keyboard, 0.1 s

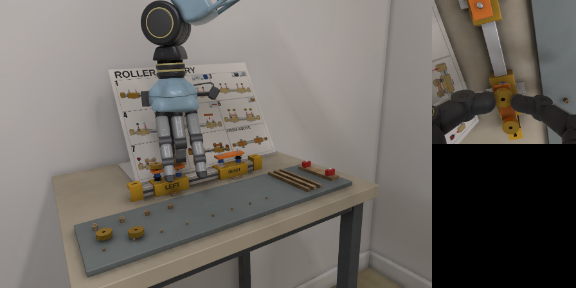R -94 202 658, 0 100 0, 25 -1 -97, 17, tips 0 -22 158, 30 110 168, 0 18 160, -30 112 167. Camera 272, -1 26 97, 100 5 0

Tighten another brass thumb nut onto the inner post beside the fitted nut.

> s1 e9 x15 index 0 -3 1 ring 0 -2 2
